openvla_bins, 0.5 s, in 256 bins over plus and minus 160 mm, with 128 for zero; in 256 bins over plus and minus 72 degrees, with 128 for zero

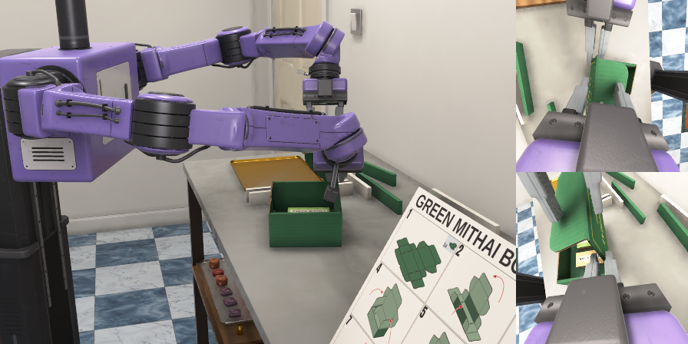R 163 3 1342, 7 33 94, 100 -1 -7, 14. L 144 -77 1382, -1 99 -11, -100 0 9, 49. Base. Camera 539, -3 -96 -27

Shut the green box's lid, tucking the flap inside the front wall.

112 138 100 126 128 128 143 128 128 128 128 128 128 132 128 128 128
